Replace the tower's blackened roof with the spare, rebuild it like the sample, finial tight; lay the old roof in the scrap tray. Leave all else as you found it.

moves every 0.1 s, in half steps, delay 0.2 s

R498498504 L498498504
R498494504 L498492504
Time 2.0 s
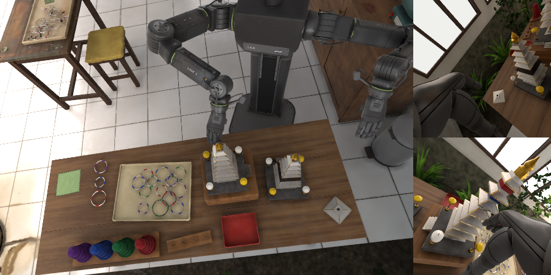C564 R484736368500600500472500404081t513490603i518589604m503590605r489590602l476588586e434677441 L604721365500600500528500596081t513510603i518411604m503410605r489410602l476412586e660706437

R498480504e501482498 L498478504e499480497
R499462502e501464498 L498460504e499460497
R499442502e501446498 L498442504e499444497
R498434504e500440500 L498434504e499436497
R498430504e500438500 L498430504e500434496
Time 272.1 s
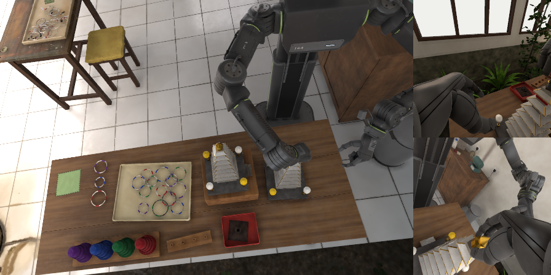C564 R549733341501600500586500550018t514524604i520554605m505555604r492534551l483533546e496678391 L590736340436577498497500600028t512489604i512433605m505464562r492466555l482467550e681709407

R501498503500642500500
R499498502499642497500
R502498501499638497500r500501499l500501499e490402541
R504498502497622497500
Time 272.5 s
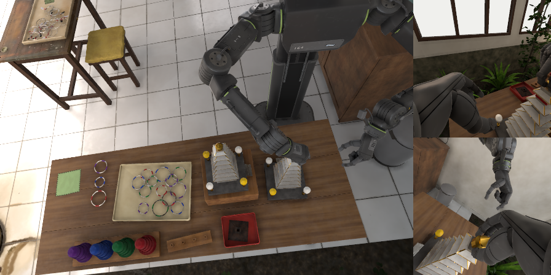C564 R549733341498600500599502484018t512525604i520554605m505556604r492534549l482534544e484673399 L590736340436577498497500600028t512489604i512433605m505464562r492466555l482467550e681709407

R502496501497604497500e572372520
R499496502499590497500e574400512
R498498504501590498500r500501499e551446504
R499498502500606500500e521500488
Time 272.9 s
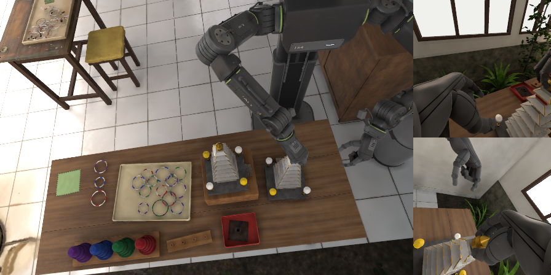C564 R549733341499600500568501426018t512524604i521554605m505555604r492535548l482535543e486655404 L590736340436577498497500600028t512489604i512433605m505464562r492466555l482467550e681709406

R500498500498624499500e505542469
R498496499496640500500e513568453
R496496498494648499500t503510497i498494498m501494498
R497498501496650500500e591520451
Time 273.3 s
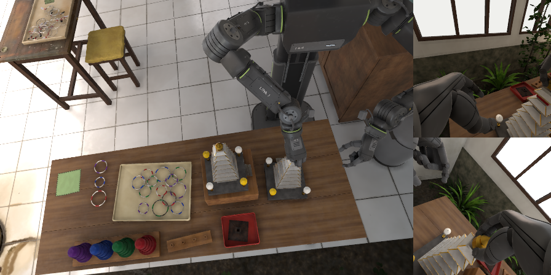C564 R550733341499600502526502403018t511525604i521554605m505556605r492536547l482535543e492650404 L590736340436577498497500600028t512489604i512433605m505464562r492466555l482467550e681709406

R497498501497650501500e638476464
R498498504499648502500t501512496m500497499e655468474
R498496504499636502500t500508498i499496499m500498500e640480483
R498496504497596501500t500502500i500499500m500499500
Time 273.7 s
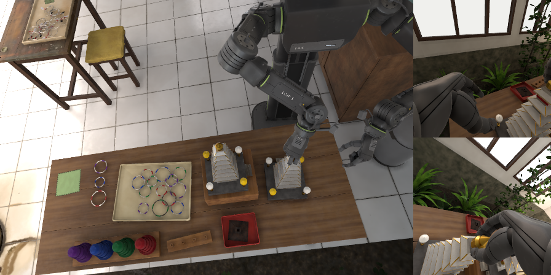C564 R549733341500600501439501421018t513524604i520554604m506555604r492536547l482535543e503655396 L590736340436577498497500600028t512489604i512433605m505464562r492466555l482467550e681709406

Rt500499500i500501500m500501500
R496498505500520500500t500498500i500501500
R496498505500492500500t501498500i500502500m500502500e506496501
R498498504500448500500t501498500i500502500m500503500e477482511
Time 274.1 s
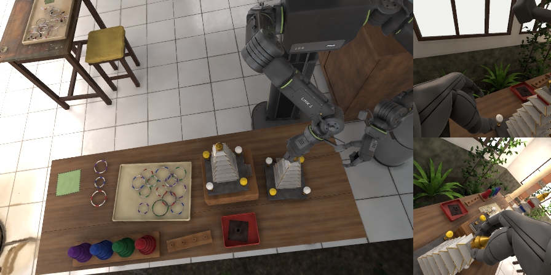C564 R549733341500600500408500462021t512522605i520556605m506556605r492536547l482535543e520653394 L590736340436577498497500600028t512489604i512433605m505464562r492466555l482467550e681709406

R499498502500402500500t500497500i500504500m500503500
R499500502500370500500t500496500i500503500m500502500r500500501l500500501e397492523
R500500504501356498500i500503500m500502500l500499503e353532518
R499498506501352498500r500498505e328574520
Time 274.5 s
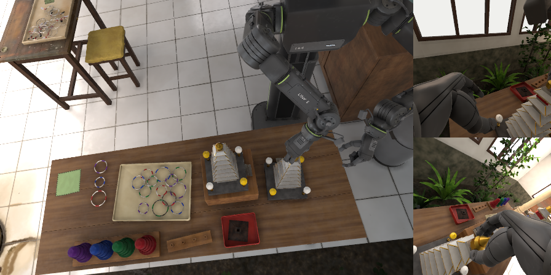C564 R549733341500600500423500436027t513519605i520559605m506559605r492536547l482535543e517650395 L590736340436577498497500600028t512489604i512433605m505464562r492466555l482467550e681709406

R497498503499350497500m500502500r500499503l500499504
R495496502496350498500r500497504e359586534
R497498503496352498500r500498503l500500502
R498496504496358498500
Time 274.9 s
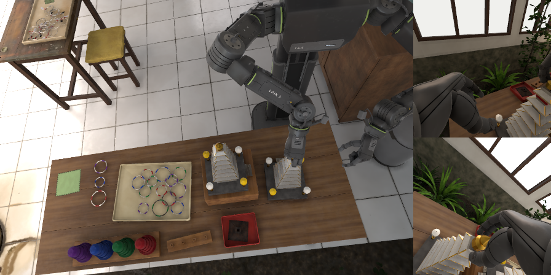C564 R549733341500600502493502400032t513517605i520561605m506561605r492535551l482534547e494657399 L590736340436577498497500600028t512489604i512433605m505464562r492466555l482467550e681709406

R498496499497364497500r500501503l501499502e448570513
R499496497497366497500
R499496497498362495500
R499498497500358496500
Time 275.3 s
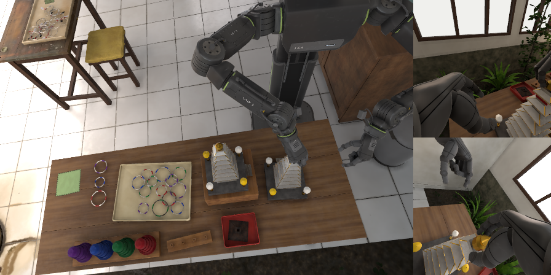C564 R549733342498600501566502425032t513517605i520561605m506562605r492533555l482533549e479667404 L590736340436577498497500600028t512489604i512433605m505464562r492466555l482467550e681709406

R500498500501354494500t500502500m500499501
R503496503501368494500t500505500i500496501m500496501e571548447
R504496506501388494500
R504496506499408497500t499505500i500495500m500494500e574502459
